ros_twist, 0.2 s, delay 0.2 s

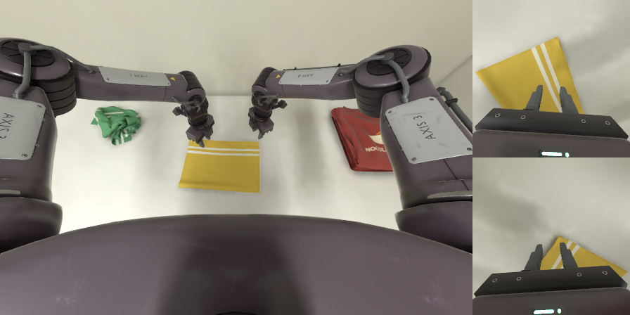R 582 -94 875, 7 1 -100, -87 -50 -7, 35. L 530 133 889, 4 0 -100, 86 -51 4, 34. Base. Head 0 62. Camera 122 0 1512, 47 0 -88, 0 -100 0

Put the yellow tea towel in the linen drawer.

right_twist: {linear: {x: -0.015, y: 0.002, z: 0.005}, angular: {x: -0.04, y: 0.04, z: 0.63}}
right_gripper: {position: 0.035}
left_twist: {linear: {x: -0.116, y: -0.117, z: -0.006}, angular: {x: 0.01, y: 0.03, z: -0.60}}
left_gripper: {position: 0.034}
cmd_vel: {linear: {x: 0.000, y: 0.000}, angular: {z: 0.00}}
head: {pan: 0.00, tilt: 0.00}
